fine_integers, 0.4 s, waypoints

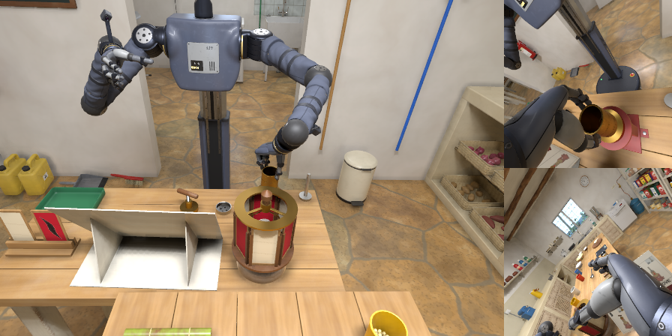R 515 -127 529, 41 91 -9, 91 -41 -2, 96, tips 15 -12 123, 21 106 124, 4 106 125, -13 107 122, -28 104 102. L 528 270 205, 1 -1 -100, 82 57 0, 56, tips 14 -12 124, 24 -85 126, 6 -83 126, -10 -43 56, -22 -42 51. Camera 1346 200 787, -82 1 -57, -2 100 3
51532,-12681,52855,-15998,-10116,-14406,9600,1493,-1202,12307,2112,10563,12425,394,10631,12533,-1255,10667,12163,-2815,10435,10223,52844,26964,20491,14477,27781,-71,5629,1419,-1246,12434,2382,-8451,12578,565,-8301,12612,-1000,-4315,5591,-2182,-4155,5066

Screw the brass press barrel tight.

51472,-12588,52893,-16001,-10125,-14412,9600,1492,-1200,12307,2112,10562,12425,393,10631,12533,-1256,10666,12164,-2815,10434,10224,54310,28656,26676,11010,27123,2270,7493,1520,-201,12437,2373,-9144,12581,637,-9218,12546,-999,-4062,6065,-2184,-3996,5524
